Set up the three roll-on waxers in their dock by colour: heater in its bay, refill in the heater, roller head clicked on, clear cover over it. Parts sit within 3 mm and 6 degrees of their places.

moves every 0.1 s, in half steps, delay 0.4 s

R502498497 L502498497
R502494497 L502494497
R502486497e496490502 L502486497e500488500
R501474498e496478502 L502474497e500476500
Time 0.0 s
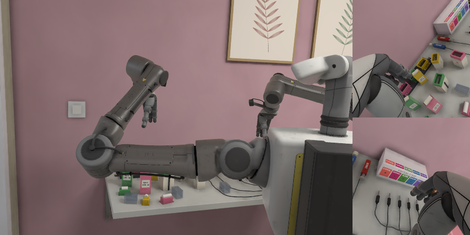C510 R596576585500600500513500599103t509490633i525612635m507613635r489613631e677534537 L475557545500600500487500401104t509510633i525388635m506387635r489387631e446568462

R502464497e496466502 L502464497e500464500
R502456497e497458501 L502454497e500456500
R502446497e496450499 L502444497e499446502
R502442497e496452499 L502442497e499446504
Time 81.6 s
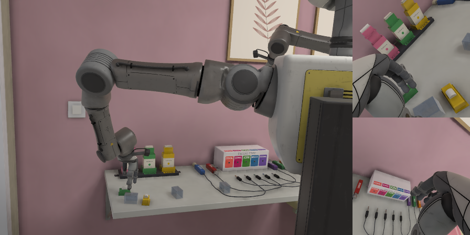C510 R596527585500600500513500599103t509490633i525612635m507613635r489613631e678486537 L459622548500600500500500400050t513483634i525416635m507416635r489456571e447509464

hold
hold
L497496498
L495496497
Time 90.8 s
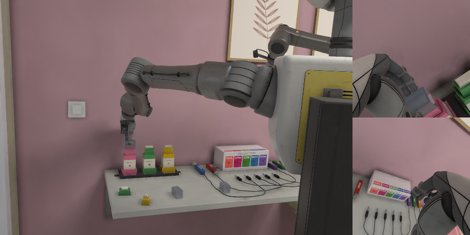C510 R596527585500600500513500599103t509490633i525612635m507613635r489613631e678485537 L445595625500600499529499404038t514478634i525424635m507423635r489455562e468512519

L535522408500462500500
L536538406498460499500r500500501
L535548408498460499500
L536550409498460499500
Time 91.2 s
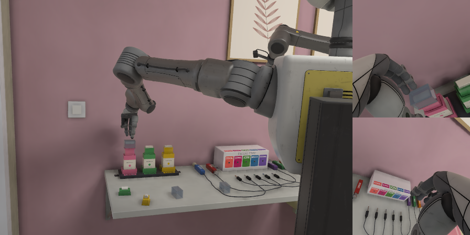C510 R596527585500600500513500599103t509490633i525612635m507613635r489613631e677485537 L448587616500600500547500412044t514480634i525420635m507419635r489456570e462503510

L535550408498460499500e493508488
L535548408498460499500e496510495
L533548407498460499500e498512499
L535548408498460499500
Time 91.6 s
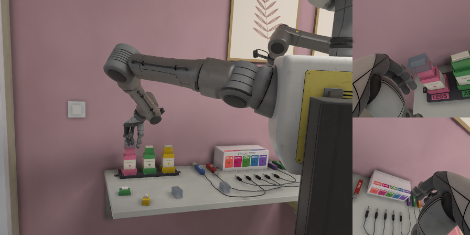C510 R596527585500600500513500599103t509490633i525612635m507613635r489613631e677485537 L455595597499600500570501429044t514480634i525420635m507419635r489456571e457502501

L533550407497460501500
L534550410497460501500
L534550410497460498500
L533552411497460498500
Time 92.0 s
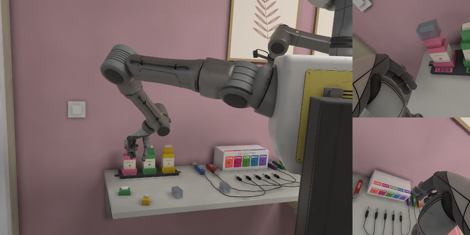C510 R596527585500600500513500599103t509490633i525612635m507613635r489613631e677485537 L462604579500600501587501451044t514480634i525420635m507419635r489456571e455503497

L528552418497462501500
L525548430497468501500
L519540453497476501500e510530521
L510530473498484499500e510520521
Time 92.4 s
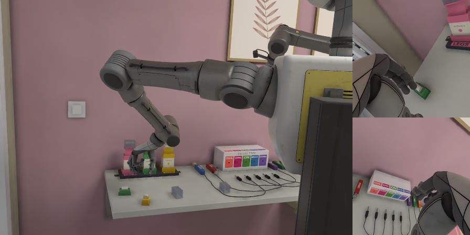C510 R596527585500600500513500599103t509490633i525612635m507613635r489613631e677485537 L469614561501600501598500478044t514480634i525420635m507419635r489456571e455507497

L505514489e507510514
Le502510504
hold
hold
